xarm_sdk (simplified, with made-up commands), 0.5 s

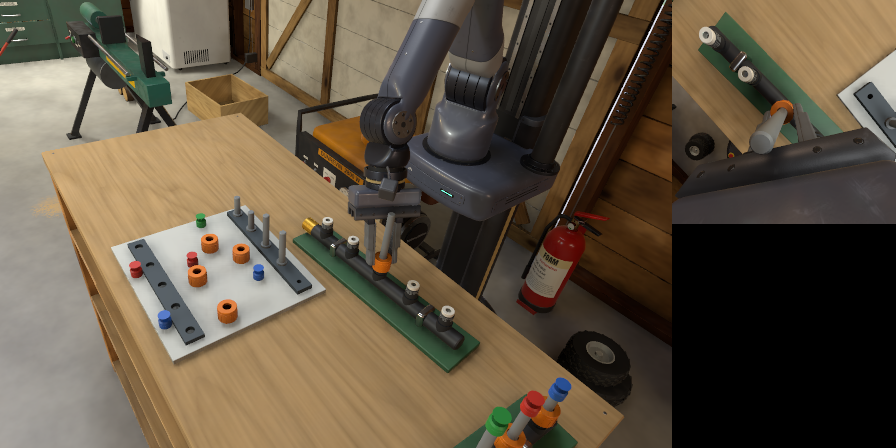R 472 194 72, 14 31 -94, 91 -41 0, 28. Base. Camera 928 588 577, -53 -60 -60, -79 60 10
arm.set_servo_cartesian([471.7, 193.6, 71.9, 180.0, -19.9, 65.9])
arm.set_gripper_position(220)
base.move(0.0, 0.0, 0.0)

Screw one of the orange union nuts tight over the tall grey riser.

arm.set_servo_cartesian([470.1, 193.4, 71.7, 180.5, -19.9, 63.5])
arm.set_gripper_position(346)
base.move(0.0, 0.1, 0.0)
